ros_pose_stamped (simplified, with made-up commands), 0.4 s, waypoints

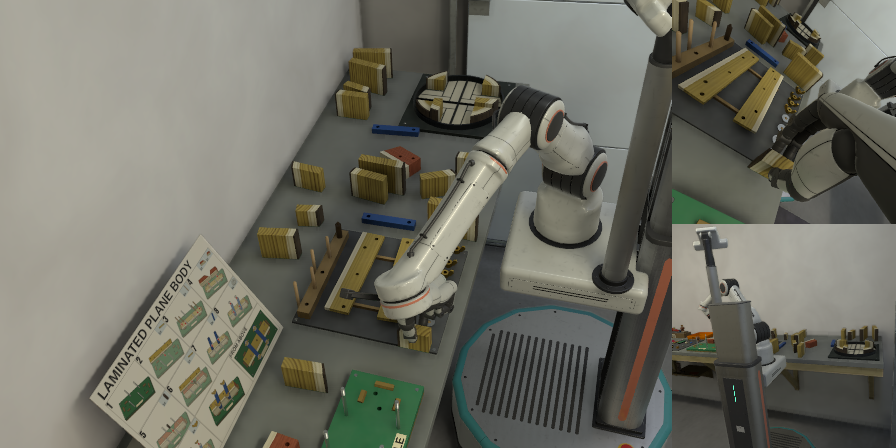R 318 446 964, 0 0 -100, -1 -100 0, 21, tips 21 44 176, 34 86 178, 9 87 178, -14 58 85, -30 58 76. Base. Camera 51 1382 2164, 30 -67 -68, -94 -32 -9
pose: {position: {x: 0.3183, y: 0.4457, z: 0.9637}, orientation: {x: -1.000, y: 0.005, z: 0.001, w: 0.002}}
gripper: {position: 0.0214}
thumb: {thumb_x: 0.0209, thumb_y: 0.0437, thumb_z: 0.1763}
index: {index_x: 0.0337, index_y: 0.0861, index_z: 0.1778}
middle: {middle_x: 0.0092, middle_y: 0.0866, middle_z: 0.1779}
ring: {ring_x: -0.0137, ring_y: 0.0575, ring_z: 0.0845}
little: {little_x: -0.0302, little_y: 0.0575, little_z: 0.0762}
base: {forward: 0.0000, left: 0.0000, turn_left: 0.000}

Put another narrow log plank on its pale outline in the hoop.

pose: {position: {x: 0.3317, y: 0.3722, z: 1.0258}, orientation: {x: -1.000, y: 0.005, z: 0.000, w: 0.000}}
gripper: {position: 0.0066}
thumb: {thumb_x: 0.0223, thumb_y: 0.0566, thumb_z: 0.1730}
index: {index_x: 0.0327, index_y: 0.0801, index_z: 0.1760}
middle: {middle_x: 0.0083, middle_y: 0.0819, middle_z: 0.1756}
ring: {ring_x: -0.0147, ring_y: 0.0585, ring_z: 0.0805}
little: {little_x: -0.0302, little_y: 0.0585, little_z: 0.0732}
base: {forward: -0.0001, left: 0.0001, turn_left: 0.000}
